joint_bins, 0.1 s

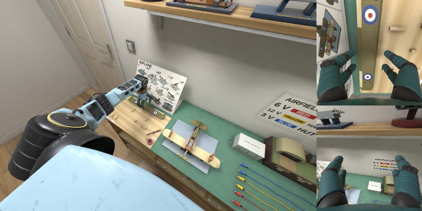R joints 17 55 32 144 -114 85 -62, 444 -305 588, 94 18 -29, 17 -98 -5, 112, tips 19 -66 131, 19 66 131, -19 66 131, -19 -66 131. L joints 35 41 -34 58 52 -80 1, 509 419 64, -1 -2 -100, -100 -2 1, 64, tips 19 40 131, 19 -40 131, -19 -40 131, -19 40 131. Torso joints 855. Base. Head 33 52. Camera 117 41 728, 51 34 -79, 54 -84 0

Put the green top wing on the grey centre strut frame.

128 128 128 128 128 128 128 255 128 128 128 128 128 128 128 128 128 128 128 128 129 126 128 124 127 130 127 147 128 128 128 128 128 128 128 128 128 128 128 128 128 128 128 128 128 128
